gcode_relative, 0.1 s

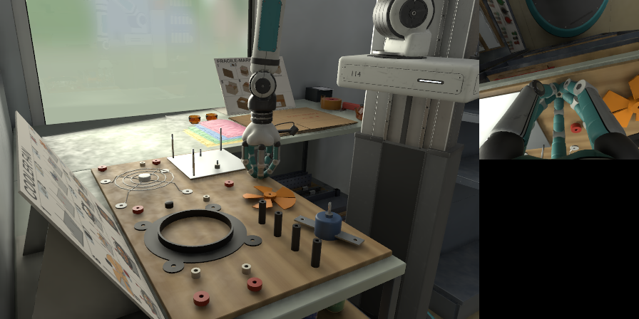R 317 -234 847, 0 1 -100, 99 15 0, 10, tips 0 -12 147, 12 -4 146, 8 11 147, -9 11 147, -13 -4 146. Base. Camera 1072 445 1243, -66 -67 -33, -71 70 1

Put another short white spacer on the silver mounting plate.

G91 G1 X0.0 Y0.2 Z3.2 A0.0 B0.0 C0.0 S0.0
